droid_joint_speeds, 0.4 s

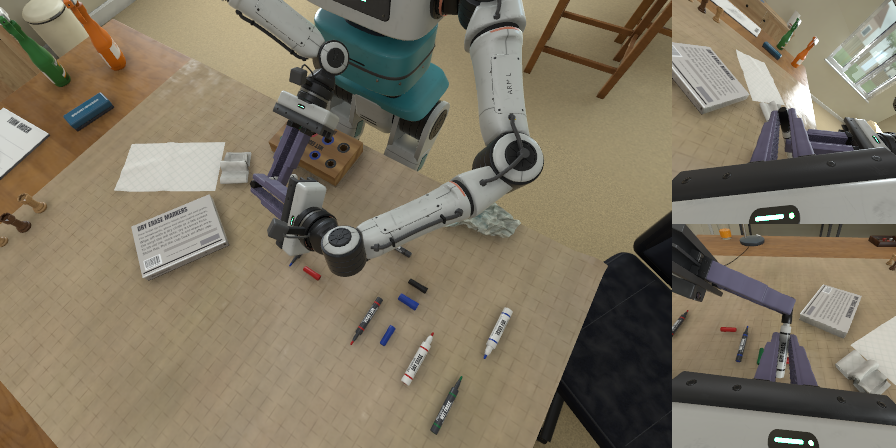R joints 113 -8 -120 116 -133 83 140, 474 57 979, 84 5 -54, -1 -99 -11, 16. L joints 68 40 -70 71 143 -71 -35, 520 60 1015, -14 -94 -32, -68 -14 72, 16. Torso joints 368. Camera 698 436 1598, -31 -31 -90, -61 79 -7

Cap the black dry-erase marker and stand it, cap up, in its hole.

[0.03, 0.04, 0.02, -0.01, 0.02, -0.03, -0.06, 1.00, -0.05, 0.04, 0.00, 0.08, -0.01, 0.04, -0.01, 1.00, 0.000]
